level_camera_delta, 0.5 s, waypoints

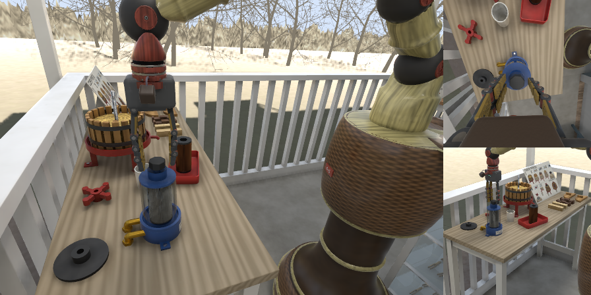R -129 272 466, 2 100 0, 97 -2 25, 54. Camera 492, 3 45 89, 100 -6 0

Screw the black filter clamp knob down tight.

R500464499499496504526
